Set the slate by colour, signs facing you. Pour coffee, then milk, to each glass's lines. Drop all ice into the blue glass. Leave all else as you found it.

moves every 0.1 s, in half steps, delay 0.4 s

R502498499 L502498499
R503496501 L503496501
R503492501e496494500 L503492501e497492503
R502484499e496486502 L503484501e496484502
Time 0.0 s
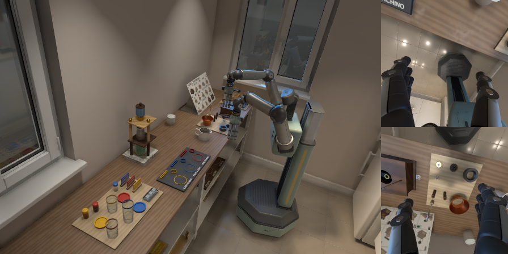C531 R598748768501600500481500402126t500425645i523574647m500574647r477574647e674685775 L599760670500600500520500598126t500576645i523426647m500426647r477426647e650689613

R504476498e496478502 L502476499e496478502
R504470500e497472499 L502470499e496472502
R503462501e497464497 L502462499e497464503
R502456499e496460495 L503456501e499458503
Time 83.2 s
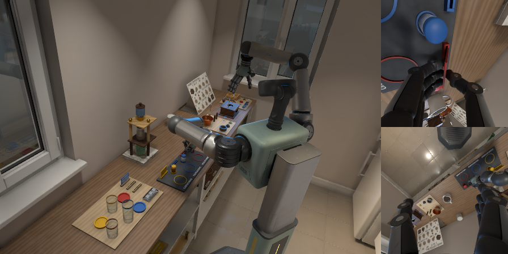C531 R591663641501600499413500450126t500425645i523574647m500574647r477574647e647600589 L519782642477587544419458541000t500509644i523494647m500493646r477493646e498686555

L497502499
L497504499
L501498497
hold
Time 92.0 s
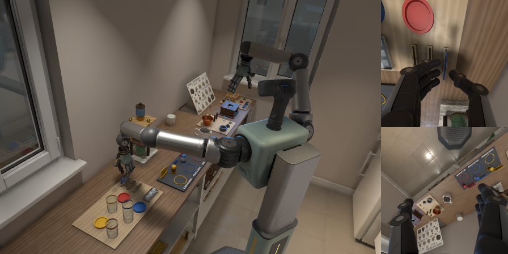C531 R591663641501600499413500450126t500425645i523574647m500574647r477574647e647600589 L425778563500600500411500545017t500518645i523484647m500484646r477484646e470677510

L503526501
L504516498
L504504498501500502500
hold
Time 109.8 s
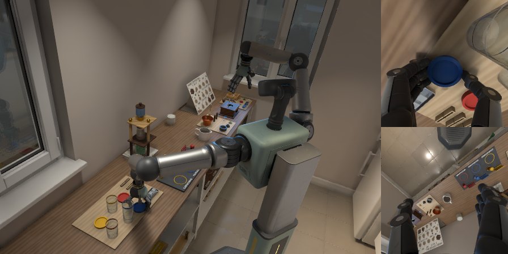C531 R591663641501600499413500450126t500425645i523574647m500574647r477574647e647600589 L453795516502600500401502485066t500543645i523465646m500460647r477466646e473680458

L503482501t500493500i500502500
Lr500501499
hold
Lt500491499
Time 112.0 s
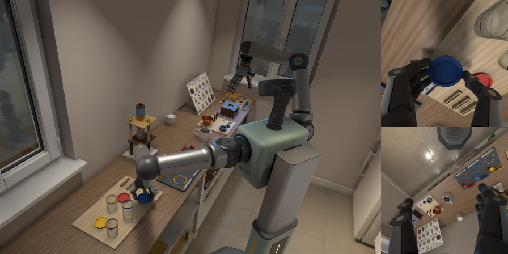C531 R591663640501600499413500450126t500425645i523574647m500574647r477574647e647600589 L462783527502600500401502485067t500544645i523465646m500460647r477466646e471679463

L583482604
L585482602t500491499r500502499
L583482602
L583484602502500499500i500502500
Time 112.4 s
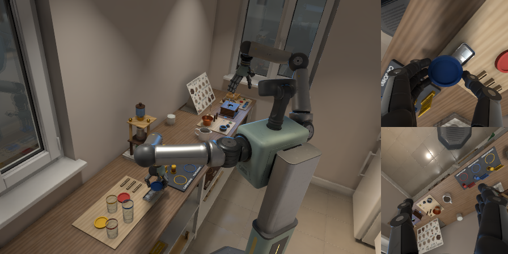C531 R591663641501600499413500450126t500425645i523574647m500574647r477574647e647600589 L479779549502600500401502485066t500544645i523465646m500460647r477466647e467677486

L581488599e532496616
L579498598e541500617
L576508596e551508609
L573528589e557520602
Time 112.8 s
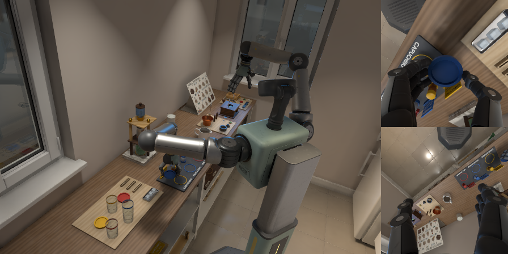C531 R591663641501600499413500450126t500425645i523574647m500574647r477574647e647600589 L494776569502600500401502485066t500544645i523465646m500460647r477466646e469677505

L568544582
L554552564
L539550547
L521536526
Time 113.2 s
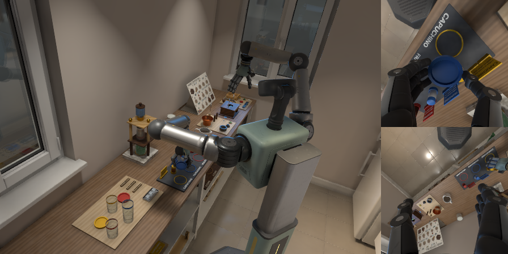C531 R591663641501600499413500450126t500425645i523574647m500574647r477574647e647600589 L511776590503600500401503485066t500544645i523465646m500460647r477466646e477677530

L510524509
L503510501
hold
hold
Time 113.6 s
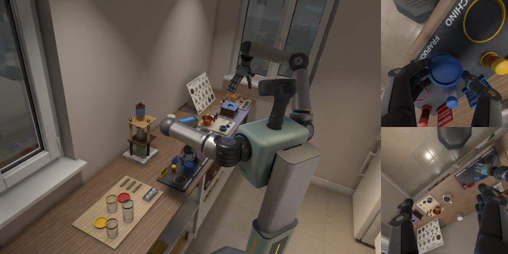C531 R591663641501600499413500450126t500425645i523574647m500574647r477574647e647600589 L524787606503600500401503484066t500544645i523465646m500460647r477466646e490685547

L501498497
hold
hold
L499498498
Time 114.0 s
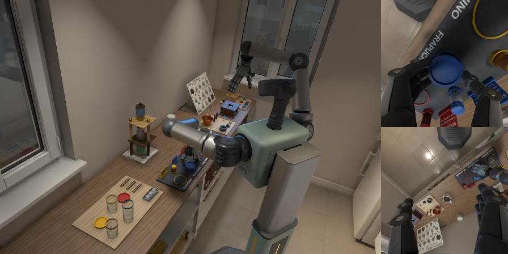C531 R591663641501600499413500450126t500425645i523574647m500574647r477574647e647600589 L525790607503600500401503484066t500544645i523465646m500460647r477466646e491687548

L498498496
hold
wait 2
L501500497
L501504497
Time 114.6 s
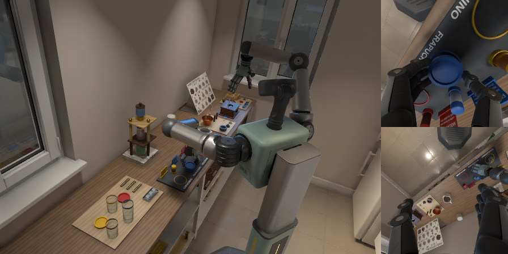C531 R591663641501600499413500450126t500425645i523574647m500574647r477574647e647600589 L524790607503600500401503485066t500544645i523465646m500460647r477466646e490687548

L501508497
L503508497
L503508497
L503508497
L501508497
L501508497
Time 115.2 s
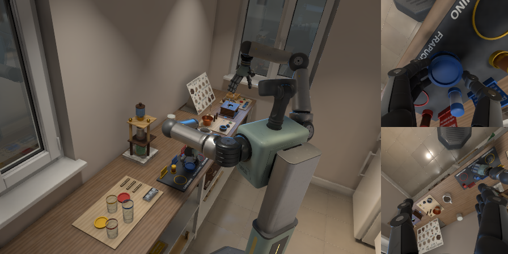C531 R591663641501600499413500450126t500425645i523574647m500574647r477574647e647600589 L524791606503600500401503484066t500544645i523465646m500460647r477466646e491687548

L502506499
hold
L501498497
hold
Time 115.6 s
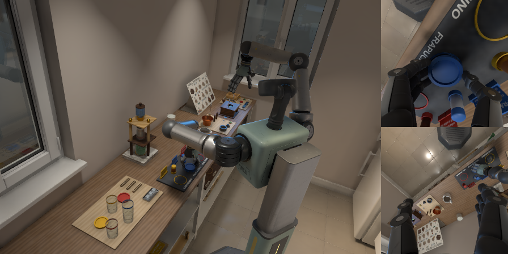C531 R591663641501600499413500450126t500425645i523574647m500574647r477574647e647600589 L525793606503600500401503484066t500544645i523465646m500460647r477466646e491689548

hold
hold
hold
hold
hold
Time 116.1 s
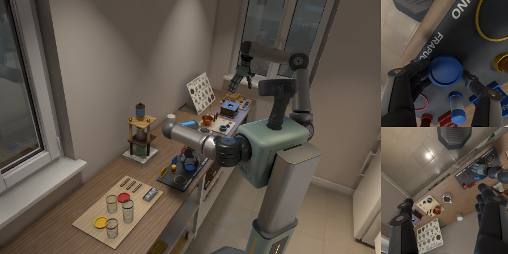C531 R591663641501600499413500450126t500425645i523574647m500574647r477574647e647600589 L525793606503600501401503484066t500544645i523465646m500460647r477466646e491689548

Lt500496500i500502500m500505500r500501500
Lt500499500i500501500m500500501r500501500
Lt500501500i500499500m500499500r500499500
hold
Lt500501500i500498500m500499500r500498500
Lt500501500i500498500m500499500r500498500
Lt500505500i500495500m500495500r500494500
Lt500508500i500488500m500492499r500487500
Li500488500r500487500
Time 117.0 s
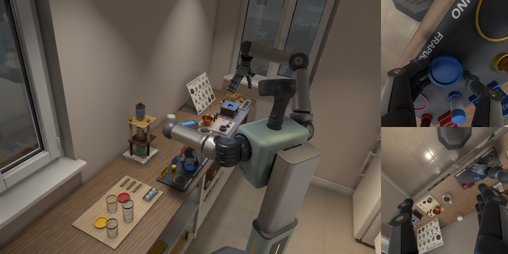C531 R591663641501600499413500450126t500425645i523574647m500574647r477574647e647600589 L525793606503600500401503484070t500546645i523464646m500459647r477465646e491689548

Lt500504500
Lt500501500r500495500
Lt500499500
hold
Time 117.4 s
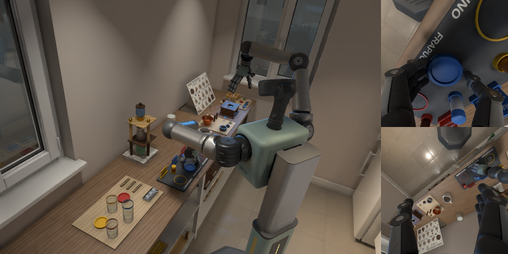C531 R591663641501600499413500450126t500425645i523574647m500574647r477574647e647600589 L525793606503600500401503484082t500552645i523454647m500452647r477455646e491689548

hold
L502494499
L499488498
L494472496
L484454492
L465438484t500502500i500497500m500498500r500498500
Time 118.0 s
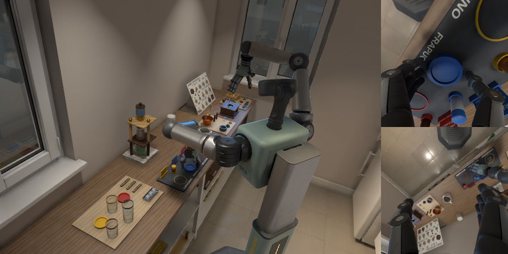C531 R591663641501600499413500450126t500425645i523574647m500574647r477574647e647600589 L525793606503600500401503484084t500552645i523451646m500450646r477450646e491689548

L449432475
L433436469i500498500m500498500e465442456
L417448460e464442450
L408464453e462464440
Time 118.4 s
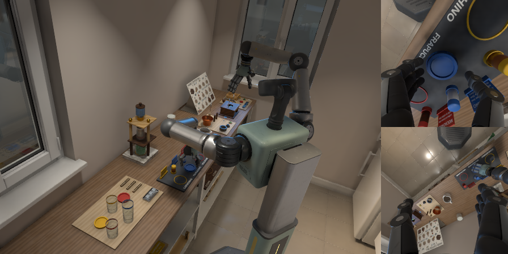C531 R591663641501600499413500450126t500425645i523574647m500574647r477574647e647600589 L521784605503600501401503485084t500552645i523450646m500450646r477450646e487684544

L403480449e462486433
L401486443e465492430
L401488437e469488429
L402490434499500503500
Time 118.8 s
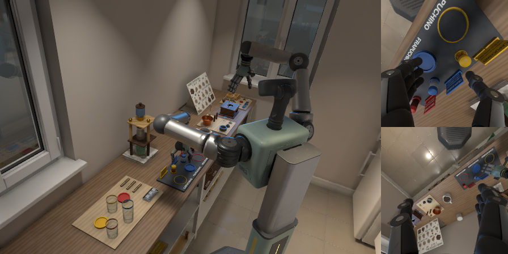C531 R591663641501600499413500450126t500425645i523574647m500574647r477574647e647600589 L503773597503600501401503485087t500553645i523448646m500449646r477448646e478673532

L403490432
L405490426
L406488422
L410488418
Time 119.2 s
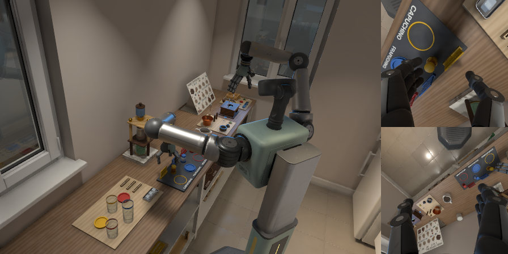C531 R591663641501600499413500450126t500425645i523574647m500574647r477574647e647600589 L484771586503600501401503485087t500553645i523448646m500449646r477448646e473671520

L413488414
L417490413e496492432
L423490411
L423486406499498503500
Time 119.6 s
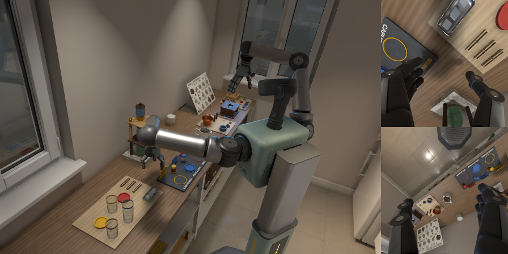C531 R591663641501600499413500450126t500425645i523574647m500574647r477574647e647600589 L460769567502600501401502485087t500553645i523448646m500449646r477448646e468671498

L426488403
L431490399
L437488398
L439488398
